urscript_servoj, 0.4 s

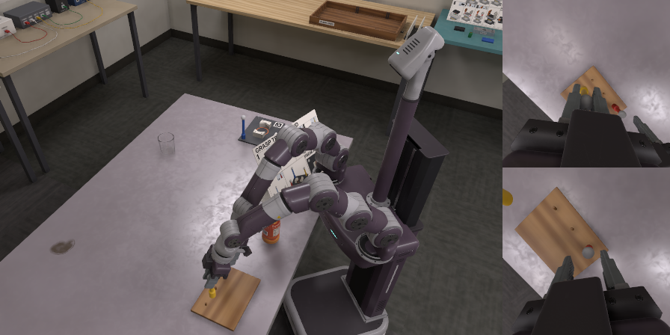R joints -25 36 19 84 -7 22 13, 539 21 119, 32 10 -94, 30 -95 0, 50. L joints -3 49 -14 86 -1 37 1, 631 157 208, 36 -2 -93, -5 -100 0, 23. Torso joints 645. Base. Camera 723 888 1341, -22 -71 -67, -96 29 1
servoj([-0.4330, 0.6208, 0.3269, 1.4712, -0.1137, 0.3858, 0.2237]) # right
rq_move(121) # right
servoj([-0.0586, 0.8575, -0.2381, 1.5027, -0.0099, 0.6512, 0.0141]) # left
rq_move(194) # left
set_torso([0.645])
set_base([0.000, 0.000, 0.0000])

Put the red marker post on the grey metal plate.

servoj([-0.4294, 0.6369, 0.3293, 1.4613, -0.1128, 0.3767, 0.2193]) # right
rq_move(254) # left
set_base([0.000, 0.000, -0.0001])
